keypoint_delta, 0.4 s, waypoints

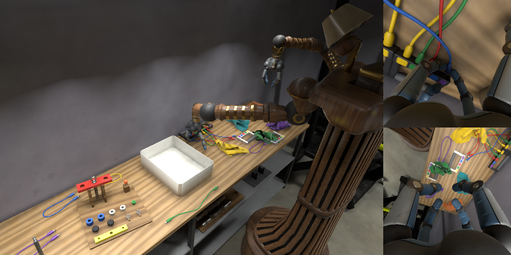R 582 683 1677, 0 100 0, -41 0 91, 44, tips 0 -32 178, 31 0 179, 0 31 178, -32 0 179. L 70 1151 1620, -8 100 5, 60 9 -80, 163, tips 0 148 155, 12 -4 177, 0 -34 132, -24 0 179. Base. Camera 1170, 3 54 84, 100 -5 0

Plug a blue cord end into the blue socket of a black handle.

R500500500502500496498500504t500500500i500500500m500500500r500500500 L500501499497500503502501495t500500500i506502502m500500500r501499500 B500500500
